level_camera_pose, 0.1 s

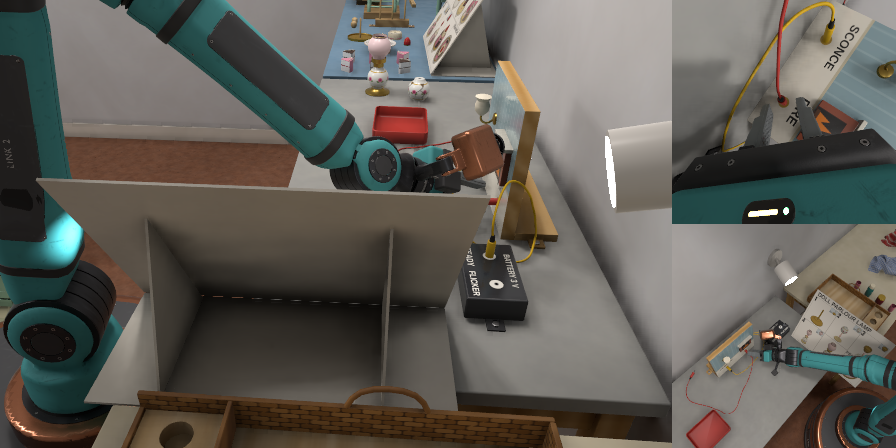R 233 465 804, 85 41 34, 6 -70 71, 34. Camera 515, 0 54 84, 100 0 0
R558616451585541534506430571034

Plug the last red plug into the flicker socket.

R551612455581544539497437577034
